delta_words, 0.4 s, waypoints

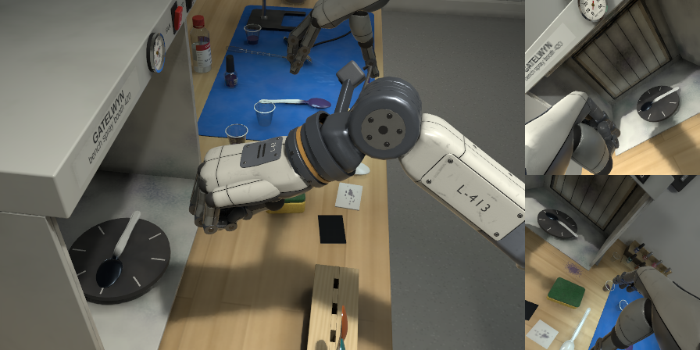R 105 414 716, 0 100 0, -99 0 15, 96, tips 15 -12 123, 21 106 124, 4 106 125, -13 107 122, -28 104 102. L -46 428 409, -26 96 3, 96 26 -9, 0, tips 22 -44 80, 17 -50 125, 6 -44 74, -10 -40 66, -22 -39 60. Camera 623, 0 66 75, 100 1 0

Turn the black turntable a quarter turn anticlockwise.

R right 0 tipaway 0 L left 80 down 38 away 29 tipaway 1 ccw 3 tipleft 11t500500500i499501500m500500501r500500500l500500500
